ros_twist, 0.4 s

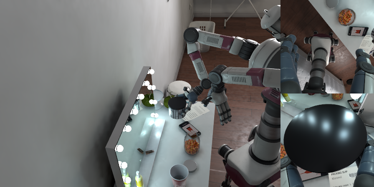R 448 -395 153, 84 -13 -53, -15 -99 1, 104, tips 0 -63 146, 23 59 147, 0 59 147, -23 58 147. L 457 -58 371, 0 0 -100, 0 -100 0, 126, tips 0 76 145, 23 -74 147, 0 -74 147, -23 -74 147. Camera 1180 654 1309, -32 -71 -62, -87 49 -11

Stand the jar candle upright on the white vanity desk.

right_twist: {linear: {x: 0.150, y: 0.100, z: -0.105}, angular: {x: -0.01, y: 0.04, z: 0.09}}
right_gripper: {position: 0.089}
right_thumb: {thumb_x: 0.000, thumb_y: 0.000, thumb_z: 0.000}
right_index: {index_x: 0.000, index_y: 0.000, index_z: 0.000}
right_middle: {middle_x: 0.000, middle_y: 0.000, middle_z: 0.000}
right_ring: {ring_x: 0.000, ring_y: 0.000, ring_z: 0.000}
left_twist: {linear: {x: 0.000, y: 0.000, z: 0.000}, angular: {x: 0.00, y: 0.00, z: 0.00}}
left_gripper: {position: 0.126}
left_thumb: {thumb_x: 0.000, thumb_y: 0.000, thumb_z: 0.000}
left_index: {index_x: 0.000, index_y: 0.000, index_z: 0.000}
left_middle: {middle_x: 0.000, middle_y: 0.000, middle_z: 0.000}
left_ring: {ring_x: 0.000, ring_y: 0.000, ring_z: 0.000}
